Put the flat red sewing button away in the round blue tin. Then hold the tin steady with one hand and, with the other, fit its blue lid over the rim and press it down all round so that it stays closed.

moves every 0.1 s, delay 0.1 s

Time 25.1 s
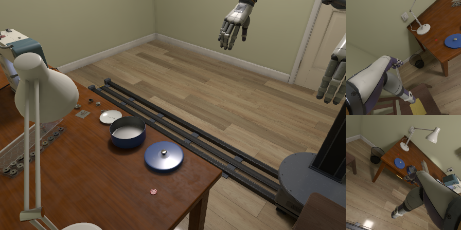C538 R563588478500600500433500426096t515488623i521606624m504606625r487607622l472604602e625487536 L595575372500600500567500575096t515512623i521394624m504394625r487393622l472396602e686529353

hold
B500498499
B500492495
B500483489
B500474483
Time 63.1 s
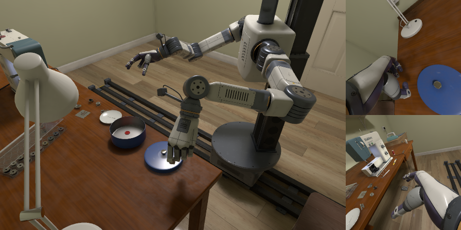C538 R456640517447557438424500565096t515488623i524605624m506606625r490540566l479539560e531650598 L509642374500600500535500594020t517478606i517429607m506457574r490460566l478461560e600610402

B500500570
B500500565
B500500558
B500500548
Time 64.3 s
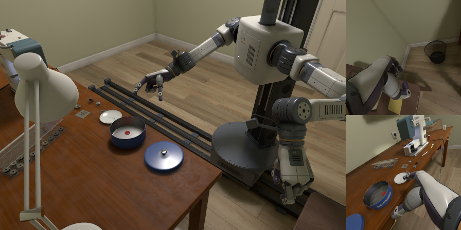C538 R474640462471557423406500535096t515488623i524605624m506606625r490540566l479539560e518650564 L572642346500600500501500600020t517478606i517429607m506456574r490460566l478461560e649610402

R499502498 L491500506500504500500t499503500i499497500
R497504495 L480500512500508500500
R496506493 L470501518500512500500
R495506492 L463501522500515500500t500501500
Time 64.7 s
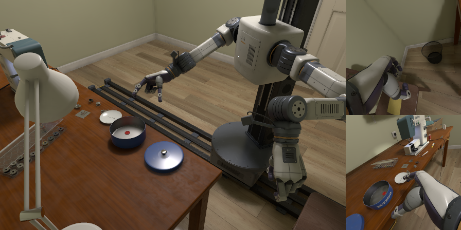C538 R474641460471557423406500535096t515488623i524605624m506606625r490540566l479539560e519650563 L568642349500600500508500600024t516480606i516426608m506456574r490460566l478461560e647610402

R495507491 L458501526500517500500
R494507490500501500500 L456501527500518500500
R494508489e499493494 L455501528500519500500
R494508488e495487496 L455500528500519500500
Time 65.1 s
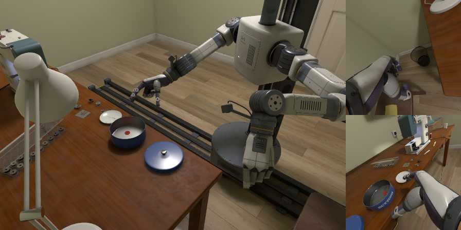C538 R471644457471557424407500536096t515488623i524605624m506606625r490540566l479539560e520650560 L551643359501600500532500595025t516481606i516426608m506456574r490460566l478461560e640610400

R494508489e495487497 L456500527500518501500
R494508490e497490495 L455500527501518501500
R495508491e498492495 L456501527501518500500
R495507491e499493494 L455501527500519500500
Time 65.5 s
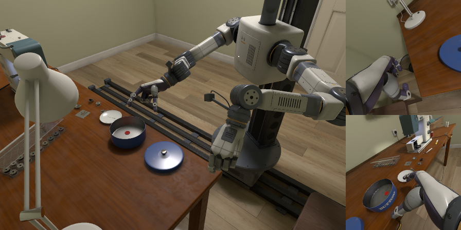C538 R469647452470557424407500536096t515488623i524605624m506606625r490540566l479539560e518646558 L532643371500600500556500583025t516481606i516426608m506456574r490460566l478461560e629610399

R495506491e499492494 L456501527500519501500
R495506492500501500500e499491494 L456501528500518501500
R496505493e499491495 L457501527500518500500
R496506494e499493495 L458501526500517500500
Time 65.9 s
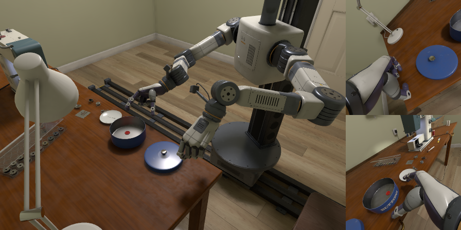C538 R467650449470557424407500537096t515488623i524605624m506606625r490540566l479539560e518642556 L514643382500600500576500565025t516481606i516426608m506456574r490460566l478461560e616610400

R496505494e499493496 L461502524500515500500
R497504494e499492496 L465504521500514501500
R498503494e499492496 L472507517500513501500
R498503495e499493497 L480511512500511501500
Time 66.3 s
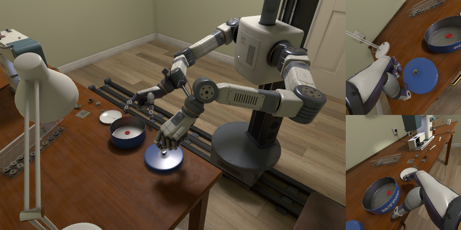C538 R465652446470557424407500537096t515488623i524605624m506606625r490540566l479539560e517639554 L498644392500600500588500547025t516481606i516426608m506456574r490460566l478461560e603610402

R498503496e499493497 L486514508500507500500
R497503497e499493498 L490515506
R498502497e499493498 L495514504
Re499495499 L498511502
